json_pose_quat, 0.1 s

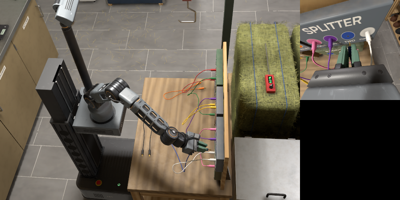R 677 -289 265, 85 3 -52, 3 -100 0, 12. Base. Camera 699 -1162 1812, -17 59 -79, 98 14 -10
{"arm": {"position": [0.677, -0.289, 0.265], "rotation": [0.009, -0.872, -0.011, -0.490], "gripper": 0.012}, "base": [0.000, 0.000, 0.000]}

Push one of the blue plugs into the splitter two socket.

{"arm": {"gripper": 0.000}}
